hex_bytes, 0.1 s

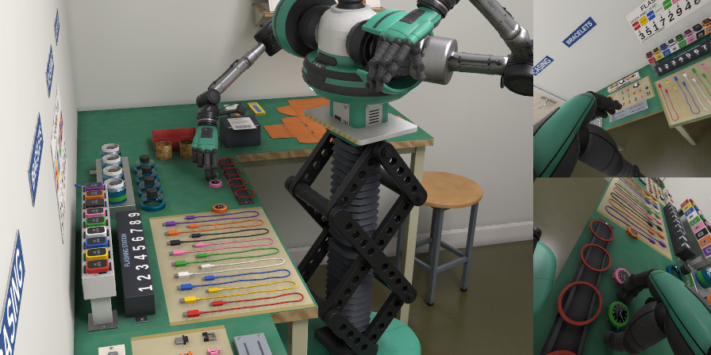R -160 820 1948, -1 100 0, -1 0 -100, 52, tips 16 13 125, 24 80 126, 6 79 125, -10 41 66, -22 39 60. L 248 355 1303, 0 100 0, 88 0 47, 96, tips 15 12 123, 21 -106 124, 4 -106 125, -13 -107 122, -28 -104 102. Base. Camera 1634, 0 39 92, 100 0 0

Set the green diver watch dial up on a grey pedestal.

8008008008008008007F17F58248007F57D27FF8027D17FC800800800800800800800800800800800800000800800800800800800800800800800800800800800800800800800
